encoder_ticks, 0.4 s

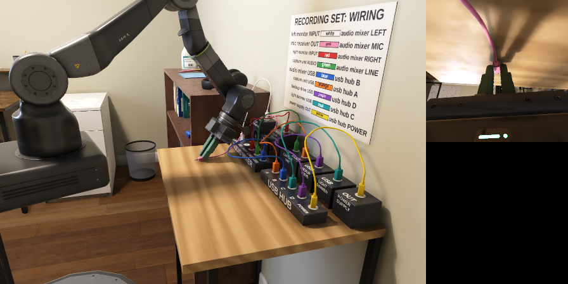R joints 2 67 73 6 76 0, 497 -54 782, -57 13 -81, -12 -99 -7, 11. Torso joints 478. Base. Camera 19 -835 1153, 52 79 -34, 84 -55 0
2068,2806,2876,2121,2914,2049,11,478,0,0,2048

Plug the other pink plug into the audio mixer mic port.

2068,2673,3066,2169,2604,1948,0,478,0,0,2048
